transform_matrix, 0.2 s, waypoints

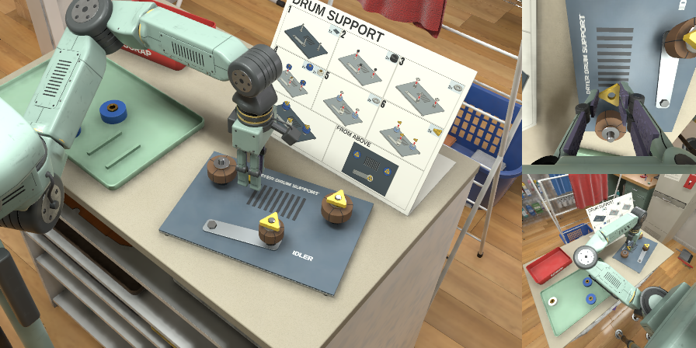R 575 -234 65, 0 1 -100, -96 -29 0, 32. Base. Camera -75 -801 980, 52 44 -73, 65 -76 0
matrix: 0.285 -0.958 -0.004 0.575 -0.958 -0.286 0.010 -0.234 -0.010 0.001 -1.000 0.065; gripper: 0.032
base: 0.000 0.000 0.000

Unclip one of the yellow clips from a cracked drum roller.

matrix: 0.283 -0.959 -0.003 0.575 -0.959 -0.283 0.000 -0.236 0.000 0.003 -1.000 0.038; gripper: 0.023
